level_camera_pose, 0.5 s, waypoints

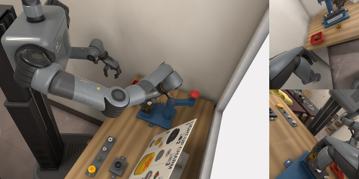R 120 850 717, 1 100 1, -99 1 13, 17, tips 17 29 124, 25 63 125, 6 62 124, -14 43 56. L -90 888 994, -10 99 -1, -99 -10 -7, 40, tips 17 -18 123, 26 -75 124, 6 -75 125, -13 -40 67. Base. Camera 932, 5 71 70, 100 -6 0
R530713429501600501401501513017t500500500i500500500m500500500r500500500 L478722499490599499401490493040t500500500i500500500m500500500r500500500 B500500500

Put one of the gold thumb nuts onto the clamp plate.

R530713429501600500421500561002t504527490i499484494m500490495 L478722499490599499401490493041r500500499
